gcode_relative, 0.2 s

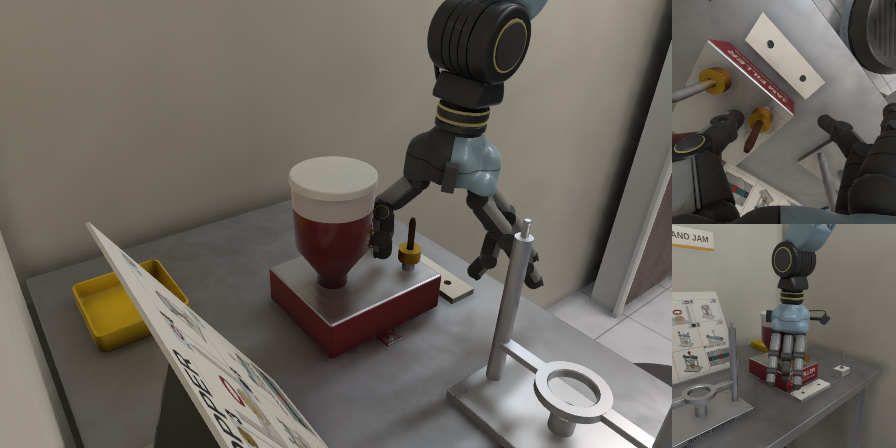R 672 15 883, 8 0 -100, -90 42 -7, 102, tips 0 -67 176, 30 124 157, 0 58 178, -30 125 156. Camera 911 572 1268, -16 -85 -50, -98 18 1

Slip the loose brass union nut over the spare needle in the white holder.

G91 G1 X11.2 Y-7.7 Z6.7 A4.7 B-0.6 C0.5 S90.9
M100 (middle) 0.0 -7.2 0.0
